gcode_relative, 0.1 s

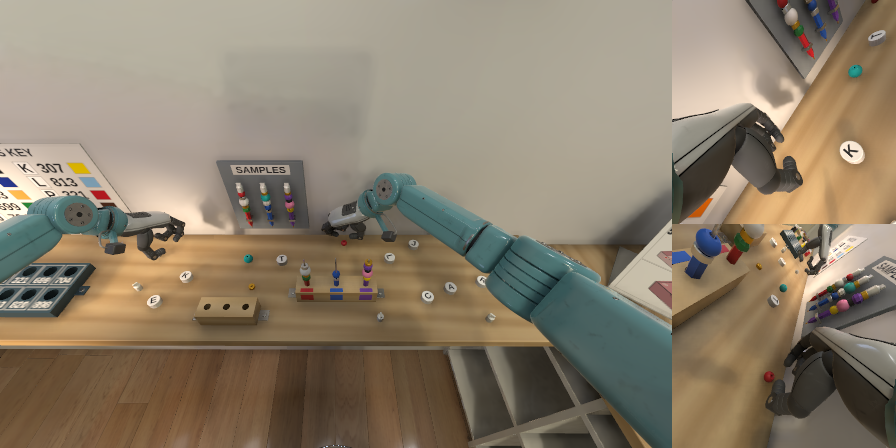R 608 -22 28, 21 -4 -98, 18 98 0, 15, tips 17 26 106, 17 68 108, 6 44 74. L 555 413 45, 0 -1 -100, -92 38 0, 15, tips 17 -25 107, 17 -68 108, 7 -43 74. Base. Head 0 45. Camera 135 0 549, 71 0 -71, 0 -100 0

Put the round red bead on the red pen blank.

T1 G91 G1 X0.0 Y0.0 Z0.0 A0.0 B0.0 C0.0 S14.8
T2 G91 G1 X3.4 Y17.6 Z-6.0 A0.0 B0.0 C3.1 S15.3
